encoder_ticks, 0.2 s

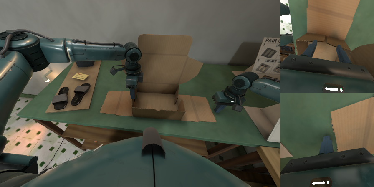R joints 71 66 -87 94 80 -78 31, 450 -386 12, 0 -3 -100, 4 100 -3, 0. L joints 95 23 -103 91 95 -79 -25, 471 72 96, -2 0 -100, 100 -2 -2, 65. Torso joints 413. Base. Head 5 48. Camera 106 7 489, 67 6 -74, 9 -100 0
2855,2795,1064,3115,2956,1163,2405,0,3129,2315,876,3085,3134,1144,1765,65,413,0,0,2048,2106,2595

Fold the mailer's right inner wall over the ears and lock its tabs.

2851,2790,1061,3108,2953,1168,2402,0,3118,2310,870,3077,3133,1148,1761,65,412,0,0,2048,2105,2595
